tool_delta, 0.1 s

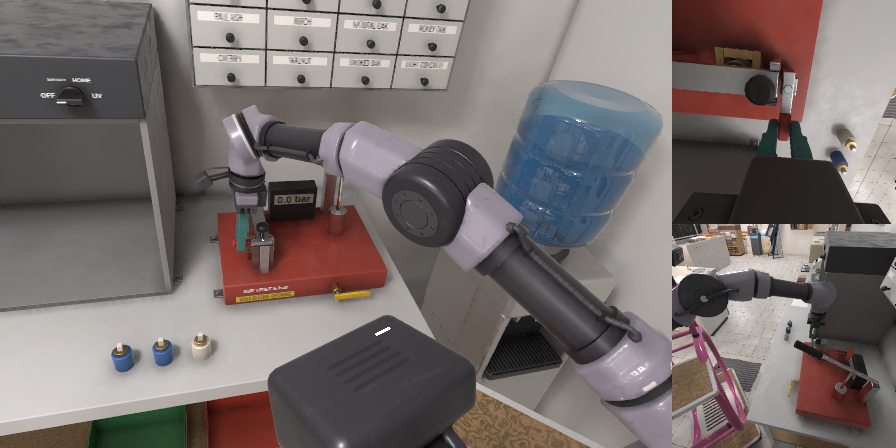R -137 596 735, -8 100 -2, 26 0 -96, 14. Camera 746, 6 58 81, 99 -11 0

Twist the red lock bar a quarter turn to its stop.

R501507499499500485495
